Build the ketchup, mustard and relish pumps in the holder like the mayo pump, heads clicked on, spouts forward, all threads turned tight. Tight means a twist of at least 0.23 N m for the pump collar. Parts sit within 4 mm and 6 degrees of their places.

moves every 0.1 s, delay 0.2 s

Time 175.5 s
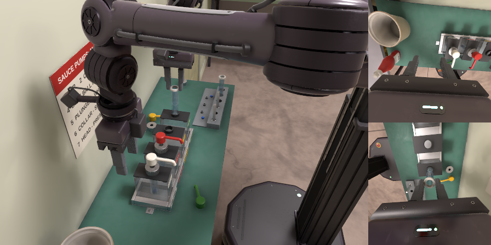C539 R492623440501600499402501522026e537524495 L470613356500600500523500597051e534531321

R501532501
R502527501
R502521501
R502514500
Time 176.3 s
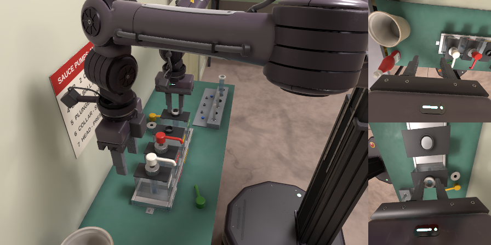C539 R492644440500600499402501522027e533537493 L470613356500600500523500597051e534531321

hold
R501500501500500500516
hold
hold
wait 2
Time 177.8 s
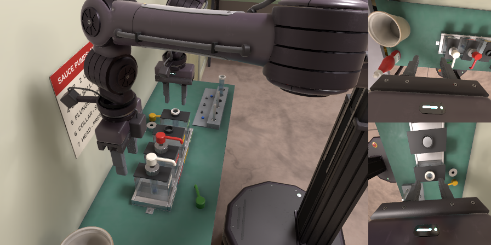C539 R493634442500600499402501522042e535531496 L470613356500600500522500597051e534531321

R526497535497502501500
R530502540497502501500
R532505542497503500500e524498546
R532506542497503500500
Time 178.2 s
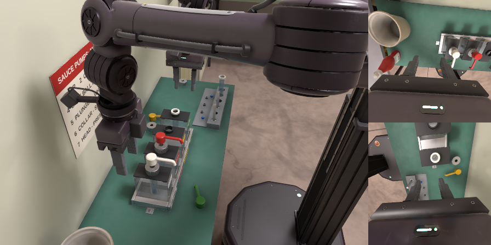C539 R502629453499600496403500525042e540526512 L470613356500600500522500597051e534531321

R532506542497502501500
R533506542497502501500
R532506543497503501500
R531506542497503501500e547520543
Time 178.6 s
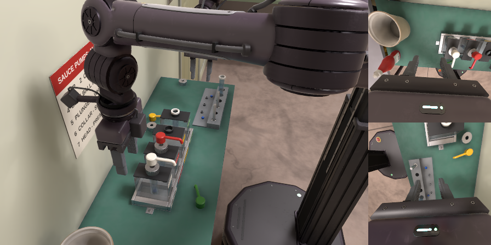C539 R515631471497600491404500528042e553526533 L470613356500600500522500597051e534532321

R530507538497502500500e549530540
R526508534497502500500e547530531
R521510528498502501500e541524521
R516512521499502501500e529521512
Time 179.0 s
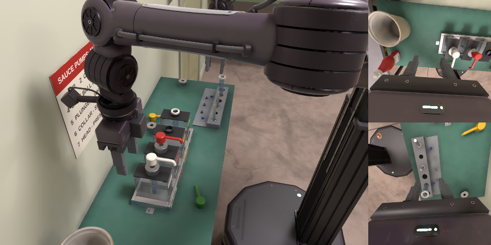C539 R529634489495599486405500532042e574535552 L470613356500600500522500597051e534532321

R512511514e520517508
R508509509e511512504
R504505505
hold
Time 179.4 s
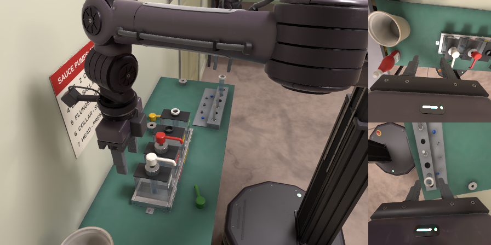C539 R537640499494598484406500534042e591545559 L470613356500600500522500597051e534532321

R501500500
hold
hold
hold
hold
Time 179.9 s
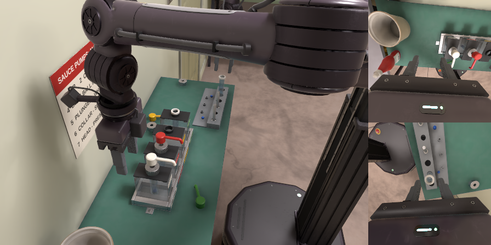C539 R537641500494599484406500534042e591546559 L470613356500600500523500597051e534532321

R500500499
hold
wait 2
R502503500499500500500
R502507500
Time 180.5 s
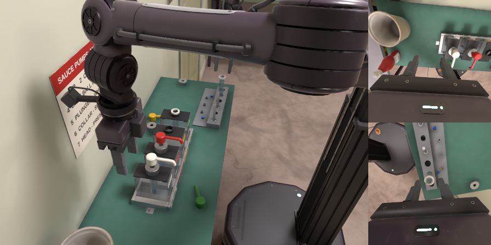C539 R537641500494599484406500534042e591546559 L470613356500600500522500597051e534532321

R502510500
R501511500
R501509500
R501506500
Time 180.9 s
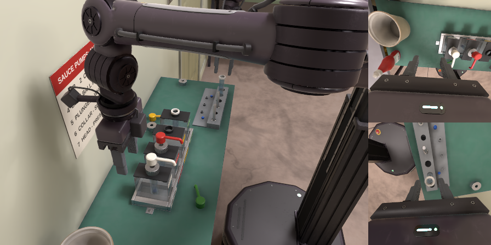C539 R537643499494598483406500534042e591547559 L470613356500600500522500597051e534532321

R501503500
hold
hold
hold
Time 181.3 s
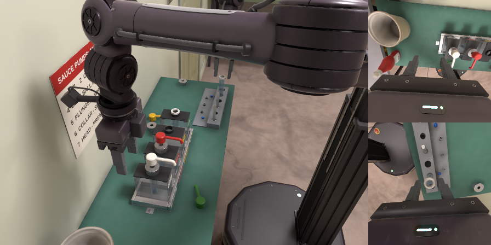C539 R537647499494598483406500534042e589548559 L470613356500600500522500597051e534532321

R501499500500501500460
R501499500500501500460
R501500501500500500460
hold
R501500500500500500470
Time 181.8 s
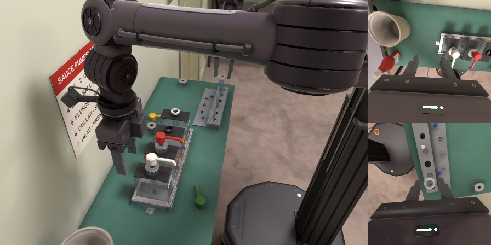C539 R537647499494598483406500535037e589548559 L470613356500600500522500597051e534532321

hold
R501496500
R501491500
R501483500
R501474499
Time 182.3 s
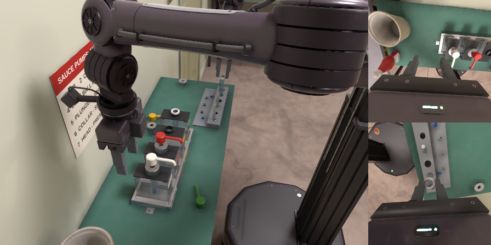C539 R537646500494598483406500535026e590547559 L470613356500600500522500597051e534532321

R499466496
R496460492500499500500
R491460484e484481494
R485465474500499500500e470478489
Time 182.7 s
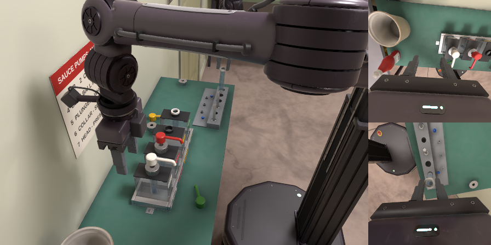C539 R537636499494598483406500535026e592545559 L470613356500600500523500597051e534532321

R480473466500498500500e459477482
R476480460500498500500e454481478
R475485457500498500500e452485473
R475489456499498500500e454488469
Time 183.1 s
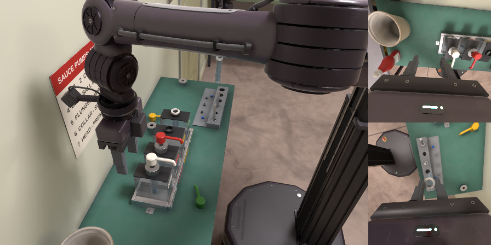C539 R530620488494598483406500533026e581536555 L470613356500600500522500597051e534532321

R474491456499498501500
R474493456500498501500
R475493456500498501500
R475493456499498500500
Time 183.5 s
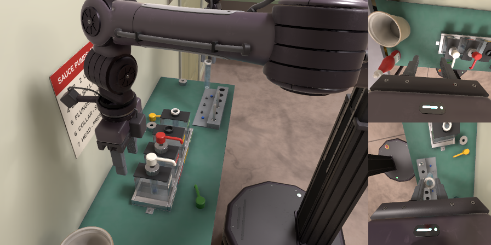C539 R518615469495598483405500530026e561530542 L470613356500600500523500597051e534532321

R474493456499498500500
R474493456500497501500
R475493457e478496453
R475493458499498501500e482497453
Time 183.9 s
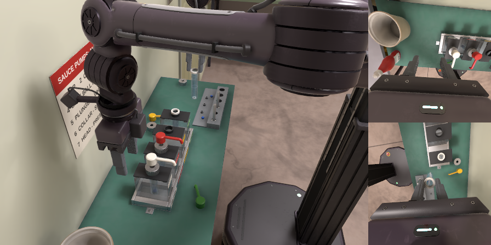C539 R506613449496598483404501527026e546528524 L470613356500600500522500597051e534532321

R477495461499498500500e486499455
R480499465500498500500
R484504472500499501500
R488510480
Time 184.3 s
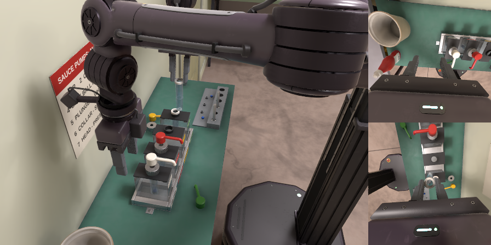C539 R494610430497598483403501524026e537527504 L470613355500600500522500597051e534532321

R493512488499499501500
R497509494
R499505498
R501502500
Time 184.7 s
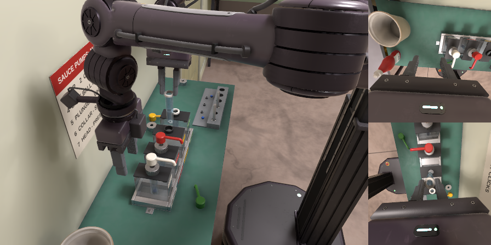C539 R488614420496598483402500522026e535529492 L470613355500600500522500597051e534532321

hold
hold
hold
hold
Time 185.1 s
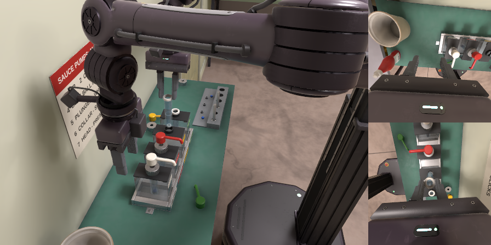C539 R488616419496598482402500522026e534531491 L470613356500600500523500597051e534532321

hold
R501498502
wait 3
R502504502
R502509503
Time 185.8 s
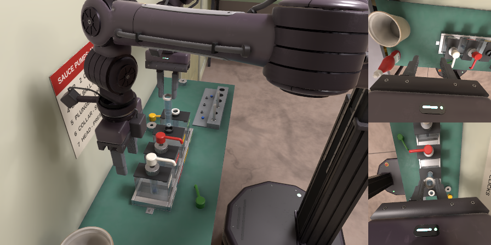C539 R488615420496598482402500522026e534530491 L470613356500600500522500597051e534532321

R501509502
R501507501
R502509500
R502513501
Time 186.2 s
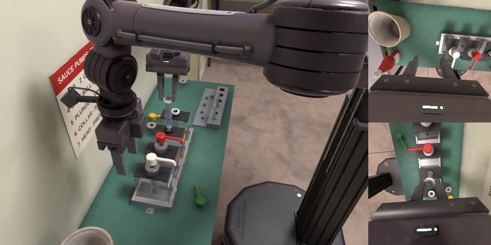C539 R488618420496598482402500522026e534532492 L470613356500600500522500597051e534532321

R501521501
R501529501
R502533501
R502532501
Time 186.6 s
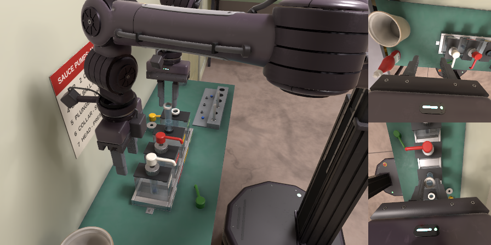C539 R488625420496598482402500522026e533536491 L470613356500600500522500597051e534532321

R502528501
R502521501
R502513501
R501508501
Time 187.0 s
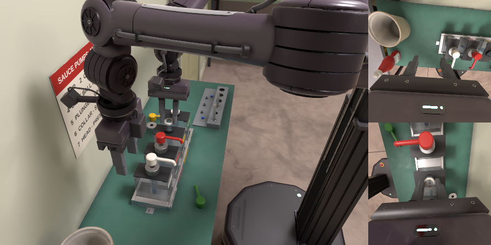C539 R488639420496598482402500522026e532543489 L470613356500600500523500597051e534532321

R501503501
hold
hold
R502500501500500500516
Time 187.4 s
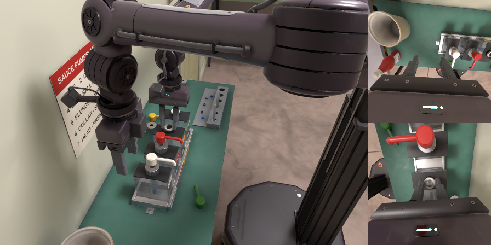C539 R488643420496598482402500522026e531546489 L470613356500600500522500597051e534532321

hold
hold
hold
hold
hold
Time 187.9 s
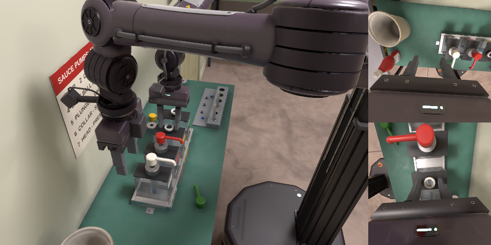C539 R488644420496598482402500522042e531546489 L470613356500600500522500597051e534532321

hold
R501493501
R501486501
R502477503500501500500
R504471506500503500500
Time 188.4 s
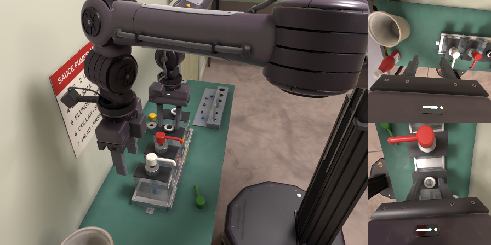C539 R488641420496598482402500522042e531544489 L470613356500600500523500597051e534532321

R506474512501506500500
R509481518501508500500
R513491527501513499500
R517502535502518499500
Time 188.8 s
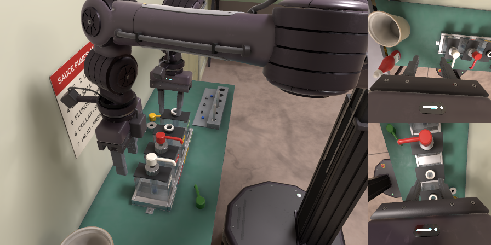C539 R490631425494598484404500530042e533538496 L470613356500600500522500597051e534532321

R521512544503522499500
R525517550503525498500
R527519554502527497500
R528521555502528497500e517510540
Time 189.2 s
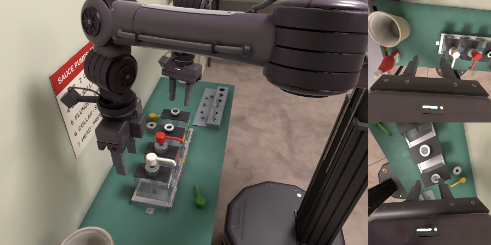C539 R497634440492599488416500555042e535539508 L470613356500600500522500597051e534532321

R528521556503528497500
R528521556503528497500
R528521556502528497500
R528521555501528497500
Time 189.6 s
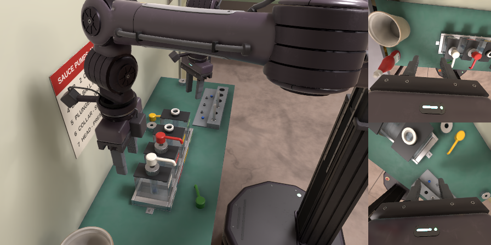C539 R509643464493600495447500585042e543544526 L470613356500600500523500597051e534532321

R527520552501527497500
R525519548501525497500
R521519541501520497500e526508521
R518519533500516498500e522506515
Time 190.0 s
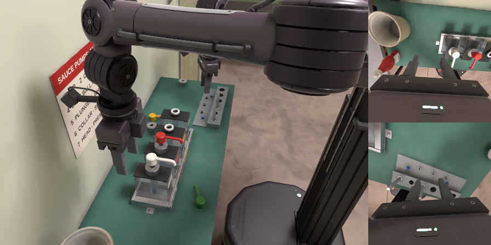C539 R522653490497600499491501600042e561551546 L470613356500600500523500597051e534532321

R513519524500513499500
R509518517500509499500
R505514510500505499500
R504510505
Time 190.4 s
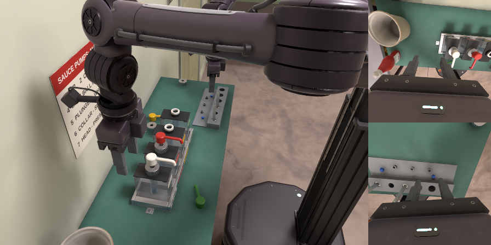C539 R528661501499600500510501600042e568553551 L470613356500600500522500597051e534532321

R502504502501501500500
R501501501
hold
hold
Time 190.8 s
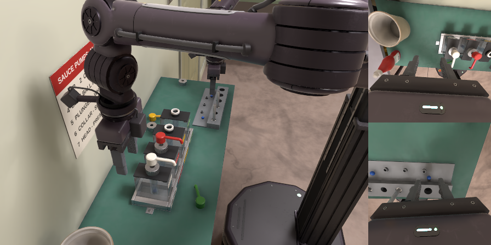C539 R529664503500600500513500599042e569555551 L470613356500600500522500597051e534532321

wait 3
R501499499
hold
hold
R501500500
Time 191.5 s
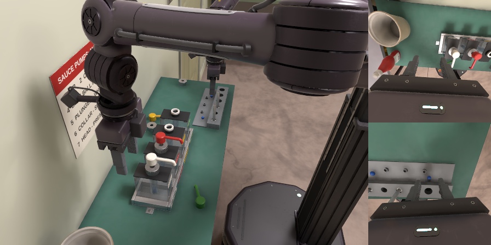C539 R529664503500600500513500599042e569556551 L470613356500600500522500597051e534532321

hold
R501500500499500500478
hold
hold
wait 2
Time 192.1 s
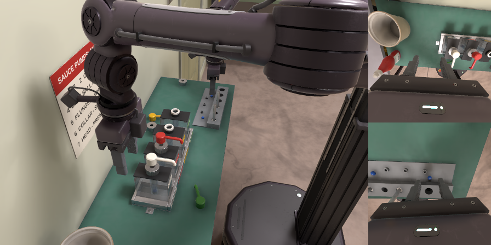C539 R529665502500600499513500599038e569556551 L470613356500600500522500597051e534532321

hold
R501502501
R500506501
R500510500
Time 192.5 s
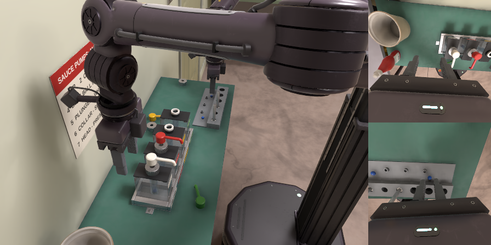C539 R529665503500600499513500599020e569556551 L470613356500600500522500597051e534532321

R500511500
R501510500
R501507500
R501505500
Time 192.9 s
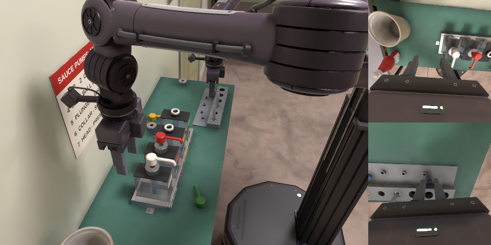C539 R529670503500600500513500599020e568558550 L470613356500600500522500597051e534532321

R501505500
R501504500
hold
hold
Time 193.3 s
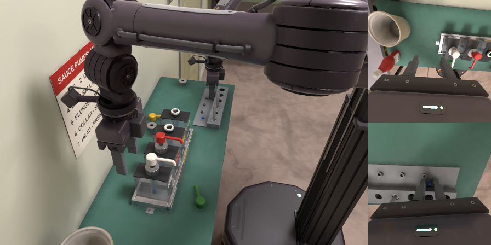C539 R528672502500600499513500599020e567559550 L470613356500600500523500597051e534532321

hold
R501499501500500501488
hold
R501499500500500500500
hold
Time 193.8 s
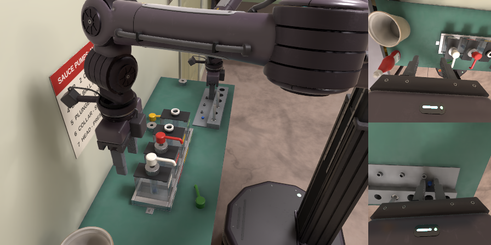C539 R529672503500600500513500599020e568559550 L470613356500600500522500597051e534532321

hold
hold
R501497501
R501492501
